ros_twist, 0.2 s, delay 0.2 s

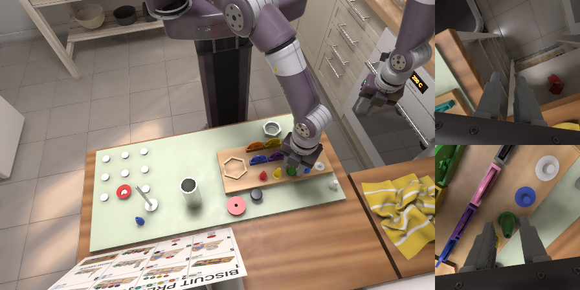R 511 79 69, 0 0 -100, 71 70 0, 34. L 389 344 116, -12 0 -99, 57 82 -7, 22. Base. Camera 824 -169 776, -53 5 -85, 19 98 -6

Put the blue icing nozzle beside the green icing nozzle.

right_twist: {linear: {x: 0.050, y: -0.114, z: 0.141}, angular: {x: 0.01, y: -0.01, z: -0.10}}
right_gripper: {position: 0.036}
left_twist: {linear: {x: 0.000, y: 0.000, z: 0.000}, angular: {x: 0.00, y: 0.00, z: 0.00}}
left_gripper: {position: 0.022}
cmd_vel: {linear: {x: 0.000, y: 0.000}, angular: {z: 0.00}}
